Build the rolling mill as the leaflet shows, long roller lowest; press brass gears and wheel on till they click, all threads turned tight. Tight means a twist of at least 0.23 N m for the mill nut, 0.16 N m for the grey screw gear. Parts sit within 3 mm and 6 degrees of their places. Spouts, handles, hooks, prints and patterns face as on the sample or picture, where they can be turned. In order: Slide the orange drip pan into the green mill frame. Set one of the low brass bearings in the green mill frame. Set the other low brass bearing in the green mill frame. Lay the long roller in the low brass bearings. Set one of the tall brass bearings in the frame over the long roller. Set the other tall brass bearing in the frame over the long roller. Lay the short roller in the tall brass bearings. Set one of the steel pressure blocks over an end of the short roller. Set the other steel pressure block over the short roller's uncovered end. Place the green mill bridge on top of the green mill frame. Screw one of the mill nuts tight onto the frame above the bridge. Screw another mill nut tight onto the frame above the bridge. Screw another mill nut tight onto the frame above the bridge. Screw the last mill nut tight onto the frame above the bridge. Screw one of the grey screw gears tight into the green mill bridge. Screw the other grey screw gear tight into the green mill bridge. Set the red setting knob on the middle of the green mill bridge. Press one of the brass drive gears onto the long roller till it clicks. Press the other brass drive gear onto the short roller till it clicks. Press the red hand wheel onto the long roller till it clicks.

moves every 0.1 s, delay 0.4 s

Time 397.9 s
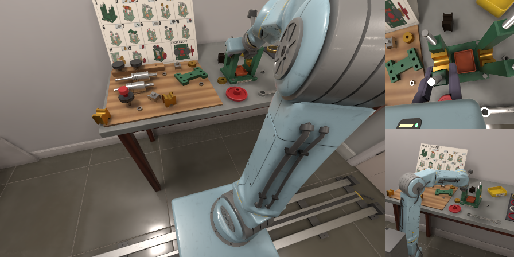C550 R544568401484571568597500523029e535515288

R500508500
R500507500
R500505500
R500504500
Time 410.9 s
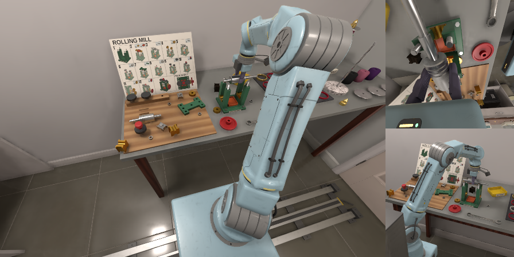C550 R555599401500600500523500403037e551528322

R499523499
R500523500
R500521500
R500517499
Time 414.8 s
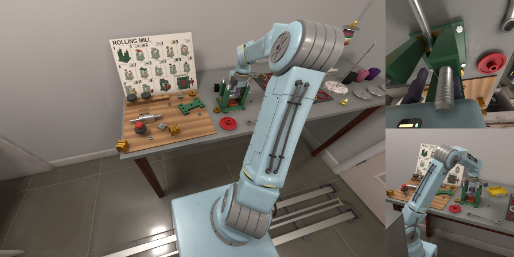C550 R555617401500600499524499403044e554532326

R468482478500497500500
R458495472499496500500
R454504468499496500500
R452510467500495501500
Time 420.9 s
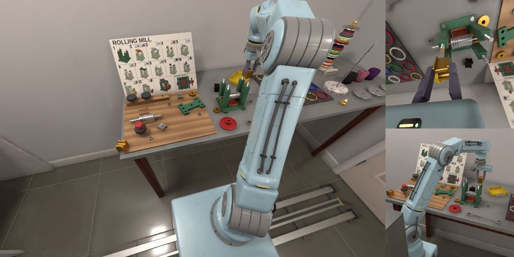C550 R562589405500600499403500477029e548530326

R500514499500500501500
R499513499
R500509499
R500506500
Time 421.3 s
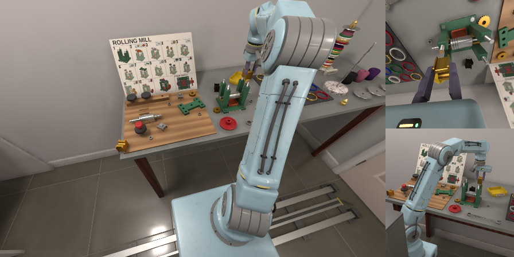C550 R562591405501600499403500477029e548530325

R500506500
R500508500
R500511500
R500515500
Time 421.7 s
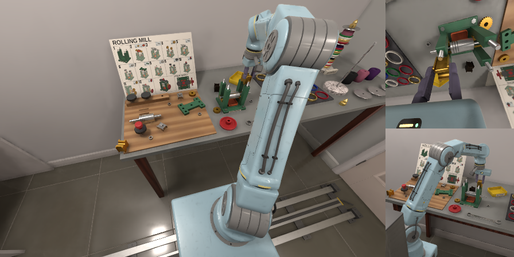C550 R562596404499600499403499477029e549530325

R500518499
R500519499
R500518499
R500516500
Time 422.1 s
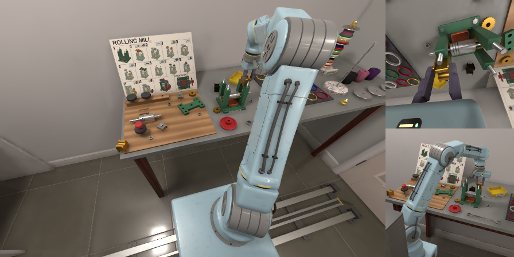C550 R562600404500600499403499477029e549530326

R500513500
R500509499
R500505499
R500504499
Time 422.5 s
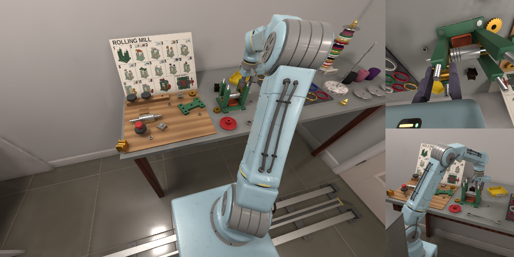C550 R562609404500600499403499477029e550532328

R500504500
hold
hold
hold
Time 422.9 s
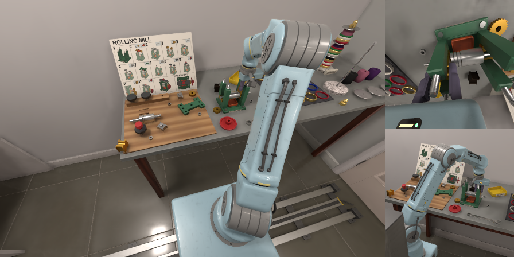C550 R562613404500600499403500477029e550532329

R500501499500500500510
R500501499500500500507
hold
hold
R499499500
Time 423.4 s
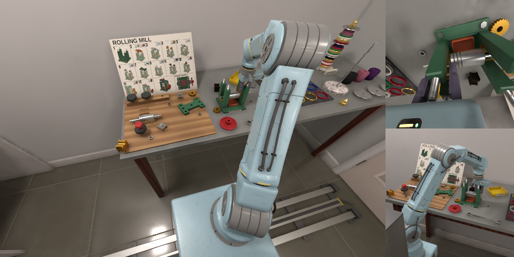C550 R562614404500600499403500477029e550533329

R498496500
R498488500
R499478500
R500470500
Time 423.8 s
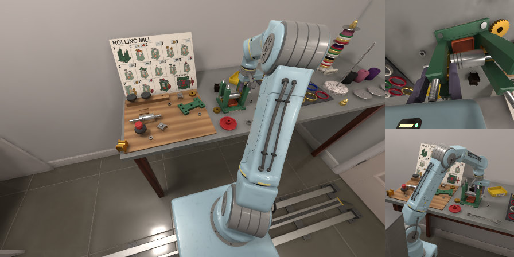C550 R562614404500600499403500477036e550533329

R501464500
R500463500
R500466500
R495474498500500500505
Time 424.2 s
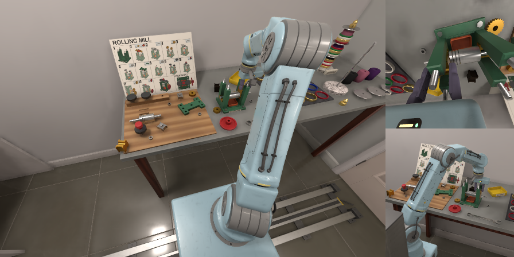C550 R561609404500600499403500477036e549532328

R486483493
R473493487
R460500481500501500500
R452504477500503500500
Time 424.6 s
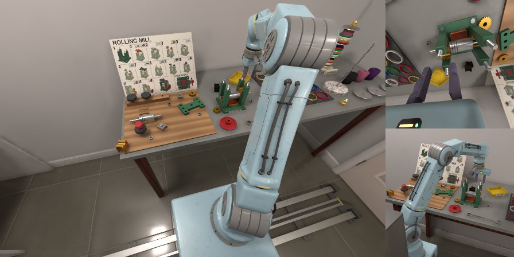C550 R561593404500600499403500477036e548529325

R450506475500503500500
R448508474500503500500
R448509474500504500500
R449510475499504500500
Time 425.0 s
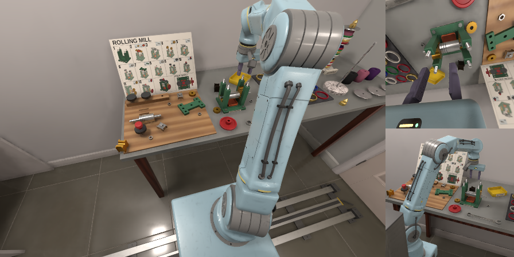C550 R550589399500600500403500478041e543525318

R449510476499503500500
R448510475500503500500
R449510475500503500500
R448511475500503501500
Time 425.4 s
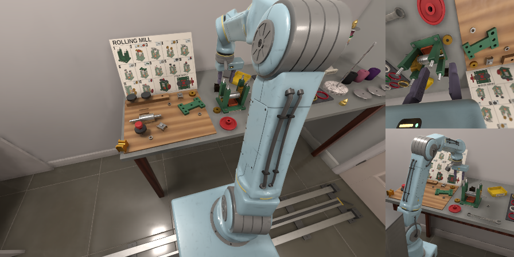C550 R527593388500600500401500483041e536521309

R450511476500504501500
R449511475500504500500
R449511475500503500500
R448513475500503500500
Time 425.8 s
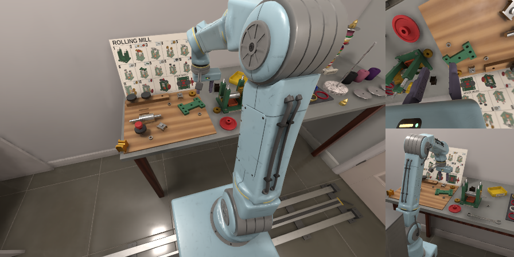C550 R504597377500600499401500488041e529519304

R449512475500504500500
R448512475500504500500
R450512475500503500500
R448513475499503501500
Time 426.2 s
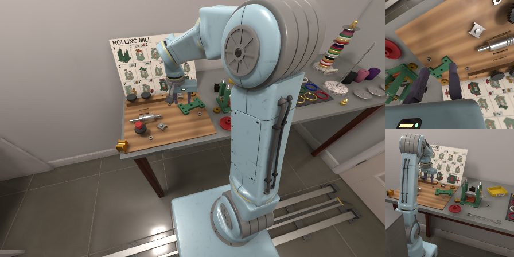C550 R481602366500600500400500493041e523519303

R448513475500504501500
R450514475500504500500
R450514475500503500500
R453514478e471515507
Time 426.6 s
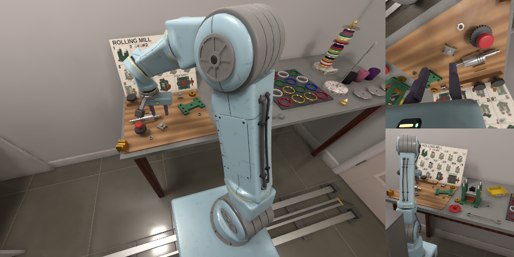C550 R459608355501600500400501499041e513522305

R457514479500501501500
R468512485
R479509490500501500500
R490506495
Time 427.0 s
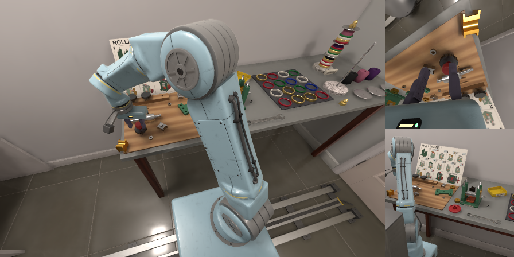C550 R436614345501600500400501505041e500527308

hold
hold
hold
R501505501
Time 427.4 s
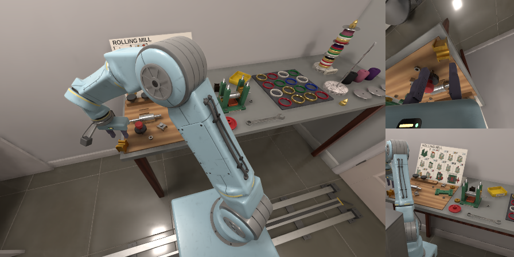C550 R421619338501600500400501506041e490533310

R502511502
R502515502
R501515501
R501513500
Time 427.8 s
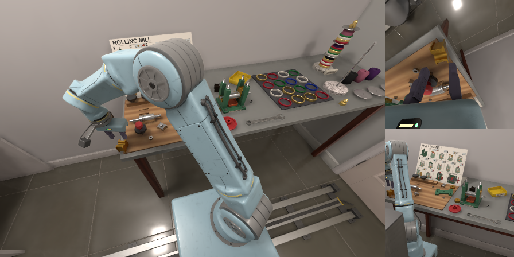C550 R420620337501600500400501506041e489533310

R502509499500500501460
R502504500
R501501500
hold
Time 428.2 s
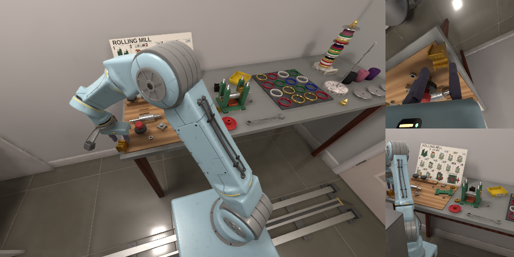C550 R421626338501600500400501506041e488535311

hold
hold
R500500500
R500495500
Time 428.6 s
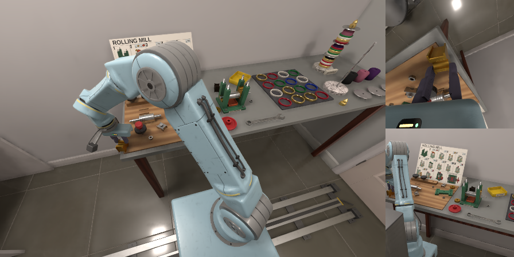C550 R422628338500600500400500506029e488535312

R500489500
R502480501
R505473503
R514466509500499499500
R525463515500498499500
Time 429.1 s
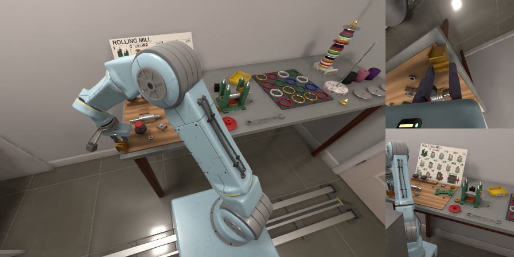C550 R422626338500600500400500506029e488535311

R535466521500497500500
R542471525500497500500
R545478528499496500500
R546482528500496500500
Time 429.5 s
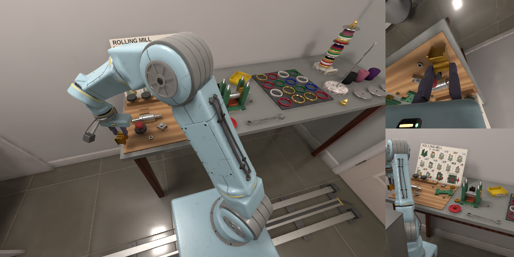C550 R426614341500600500400500505029e493531309

R547486529500496500500
R547487528500496499500
R549488530500496499500
R549490529500497500500
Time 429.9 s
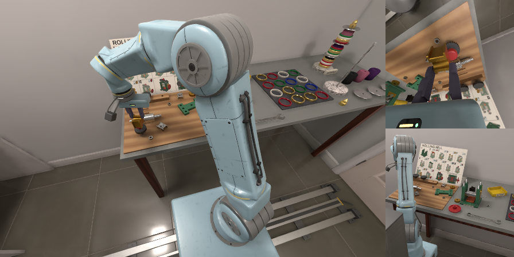C550 R445602352500600499400500499029e506524307

R549491530500497500500
R548492529500496500500
R548491529500496500500
R548492530500496499500
